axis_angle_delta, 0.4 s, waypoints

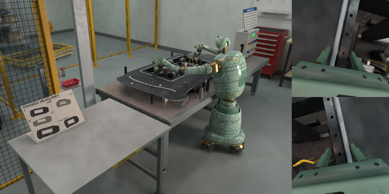R 745 -428 889, 45 -1 -89, -1 -100 1, 63. L 735 426 885, 44 0 -90, 0 -100 0, 61. Base. Camera -946 2410 1872, 61 -66 -44, -74 -68 0

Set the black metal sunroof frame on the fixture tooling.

right position: -1.8 0.1 5.4; rotation: 0.14 -0.18 0.97 2.2; gripper: 6.2
left position: -1.5 -0.2 5.5; rotation: -0.08 -0.98 -0.18 0.8; gripper: 6.2
base: 0.0 0.0 -0.1
